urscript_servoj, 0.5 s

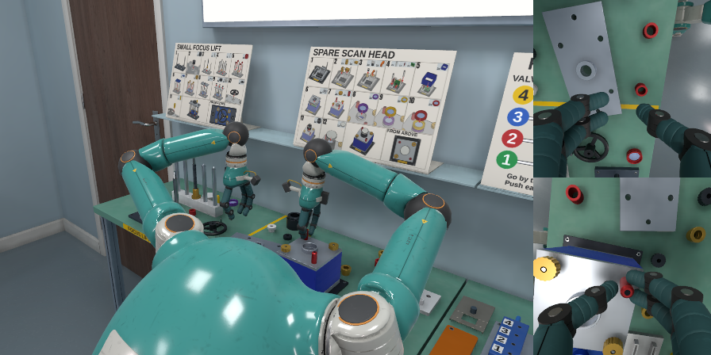R joints 137 31 -64 90 -77 97 -102, 435 109 139, 2 13 -99, 97 26 5, 9, tips 0 -13 145, 12 12 147, -12 15 146. L joints 128 106 -62 124 -60 105 -126, 380 317 154, -1 0 -100, -100 1 1, 28, tips 0 23 145, 12 -22 146, -12 -22 147. Torso joints 278. Base. Camera -383 -443 651, 72 61 -34, 65 -76 0
servoj([2.3876, 0.5351, -1.1156, 1.5740, -1.3379, 1.6920, -1.7828]) # right
rq_move(236) # right
set_thumb([0.000, -0.013, 0.145]) # right
set_index([0.012, 0.012, 0.147]) # right
set_middle([-0.012, 0.015, 0.146]) # right
servoj([2.2306, 1.8422, -1.0831, 2.1698, -1.0451, 1.8387, -2.2077]) # left
rq_move(198) # left
set_thumb([0.000, 0.023, 0.145]) # left
set_index([0.012, -0.022, 0.146]) # left
set_middle([-0.012, -0.022, 0.147]) # left
set_torso([0.278])
set_base([0.000, 0.000, 0.0000])

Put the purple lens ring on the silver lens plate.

servoj([2.4014, 0.5339, -1.1065, 1.5595, -1.3271, 1.7060, -1.7874]) # right
rq_move(225) # right
set_thumb([0.000, -0.016, 0.145]) # right
set_index([0.012, 0.016, 0.147]) # right
set_middle([-0.012, 0.016, 0.146]) # right
set_thumb([0.000, 0.024, 0.145]) # left
set_index([0.012, -0.021, 0.146]) # left
